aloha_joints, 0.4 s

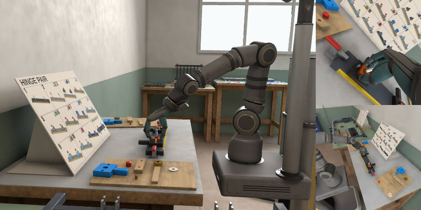R joints 16 -13 41 128 -14 30 37, 409 152 42, -1 0 -100, 100 1 -1, 21, tips 14 21 105, 21 54 105, 6 54 105. Torso joints 402. Base. Camera 336 1143 327, 7 -98 -17, -100 -7 2
[0.273, -0.230, 0.715, 2.229, -0.237, 0.516, 0.638, 0.25, 0.014, 0.021, 0.105, 0.021, 0.054, 0.105, 0.006, 0.054, 0.105, 0.402, 0.000, 0.000, 0.000]

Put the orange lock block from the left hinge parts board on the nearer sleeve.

[0.270, -0.233, 0.712, 2.227, -0.233, 0.521, 0.634, 0.31, 0.014, 0.018, 0.105, 0.021, 0.056, 0.106, 0.005, 0.057, 0.105, 0.402, 0.000, 0.000, 0.000]
